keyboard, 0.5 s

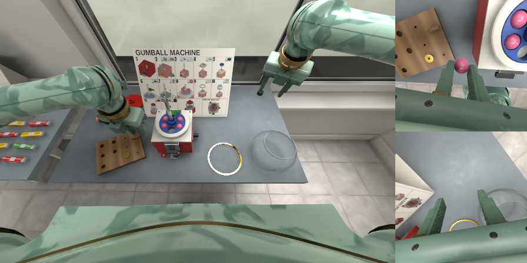R 261 327 361, 11 98 18, 87 -1 -49, 54. L -209 394 229, 0 100 7, 99 1 -16, 23. Base. Head 0 60. Camera 555, 0 86 50, 100 0 0

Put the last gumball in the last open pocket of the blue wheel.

L> d96 r11 w20 q8 x3
